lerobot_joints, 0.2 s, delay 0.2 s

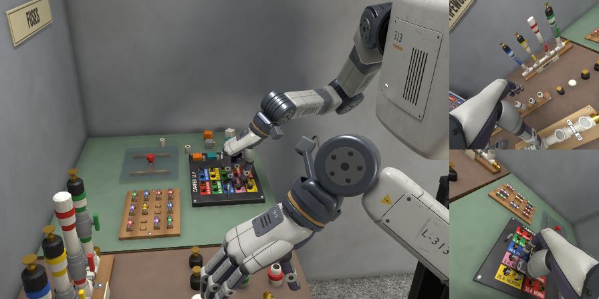R joints -9 43 -19 130 12 -74 44, 410 -255 49, 0 0 -100, 100 -7 0, 3, tips 16 33 125, 16 59 126, 6 43 72, -10 40 64, -22 39 58. L joints 16 53 -11 130 41 -89 37, 471 298 204, 0 1 -100, -100 0 0, 96, tips 15 12 123, 21 -106 124, 4 -106 125, -13 -107 122, -28 -104 102. Torso joints 752. Base. Camera 557 707 629, -10 -88 -46, -99 11 0
{"right_j1.pos": -8.5, "right_j2.pos": 43.3, "right_j3.pos": -18.9, "right_j4.pos": 129.9, "right_j5.pos": 11.8, "right_j6.pos": -73.8, "right_j7.pos": 44.4, "right_grip.pos": 3, "right_thumb_x.pos": 15.5, "right_thumb_y.pos": 33.2, "right_thumb_z.pos": 124.7, "right_index_x.pos": 16.0, "right_index_y.pos": 59.3, "right_index_z.pos": 125.9, "right_middle_x.pos": 6.3, "right_middle_y.pos": 43.3, "right_middle_z.pos": 72.1, "right_ring_x.pos": -9.7, "right_ring_y.pos": 40.1, "right_ring_z.pos": 64.0, "right_little_x.pos": -21.6, "right_little_y.pos": 39.4, "right_little_z.pos": 57.5, "left_j1.pos": 15.6, "left_j2.pos": 53.4, "left_j3.pos": -11.3, "left_j4.pos": 130.4, "left_j5.pos": 41.1, "left_j6.pos": -88.9, "left_j7.pos": 37.3, "left_grip.pos": 100, "left_thumb_x.pos": 15.0, "left_thumb_y.pos": 12.0, "left_thumb_z.pos": 123.1, "left_index_x.pos": 21.1, "left_index_y.pos": -105.7, "left_index_z.pos": 124.2, "left_middle_x.pos": 4.0, "left_middle_y.pos": -106.2, "left_middle_z.pos": 125.3, "left_ring_x.pos": -12.5, "left_ring_y.pos": -106.9, "left_ring_z.pos": 121.5, "left_little_x.pos": -28.1, "left_little_y.pos": -104.4, "left_little_z.pos": 102.2, "t1.pos": 751.9, "forward.pos": 0.0, "left.pos": 0.0, "turn_left.pos": 0.0}

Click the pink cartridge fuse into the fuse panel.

{"right_j1.pos": -8.3, "right_j2.pos": 43.4, "right_j3.pos": -18.7, "right_j4.pos": 130.2, "right_j5.pos": 12.3, "right_j6.pos": -74.4, "right_j7.pos": 44.4, "right_grip.pos": 0, "right_thumb_x.pos": 15.1, "right_thumb_y.pos": 41.6, "right_thumb_z.pos": 124.7, "right_index_x.pos": 16.6, "right_index_y.pos": 51.1, "right_index_z.pos": 125.9, "right_middle_x.pos": 5.8, "right_middle_y.pos": 43.3, "right_middle_z.pos": 74.0, "right_ring_x.pos": -9.7, "right_ring_y.pos": 39.9, "right_ring_z.pos": 66.2, "right_little_x.pos": -21.1, "right_little_y.pos": 38.8, "right_little_z.pos": 60.0, "left_j1.pos": 15.6, "left_j2.pos": 53.4, "left_j3.pos": -11.3, "left_j4.pos": 130.4, "left_j5.pos": 41.1, "left_j6.pos": -88.9, "left_j7.pos": 37.3, "left_grip.pos": 100, "left_thumb_x.pos": 15.0, "left_thumb_y.pos": 12.0, "left_thumb_z.pos": 123.1, "left_index_x.pos": 21.1, "left_index_y.pos": -105.6, "left_index_z.pos": 124.2, "left_middle_x.pos": 4.0, "left_middle_y.pos": -106.2, "left_middle_z.pos": 125.3, "left_ring_x.pos": -12.6, "left_ring_y.pos": -106.9, "left_ring_z.pos": 121.5, "left_little_x.pos": -28.2, "left_little_y.pos": -104.4, "left_little_z.pos": 102.2, "t1.pos": 751.9, "forward.pos": 0.0, "left.pos": -0.1, "turn_left.pos": 0.0}
